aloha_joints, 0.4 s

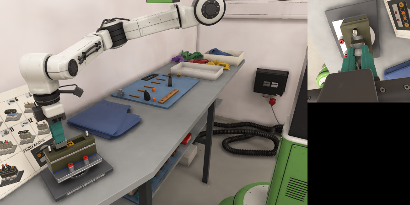R joints -29 78 -93 82 79 -86 40, 603 545 1010, -1 -2 -100, 94 -33 0, 14. Torso joints 551. Base. Camera 36 898 1397, 47 -77 -42, -86 -51 -3
[-0.503, 1.357, -1.627, 1.425, 1.381, -1.501, 0.707, 0.14, 0.551, 0.000, 0.000, 0.000]

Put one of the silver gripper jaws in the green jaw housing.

[-0.507, 1.358, -1.651, 1.414, 1.387, -1.476, 0.704, 0.00, 0.550, 0.000, 0.000, 0.000]
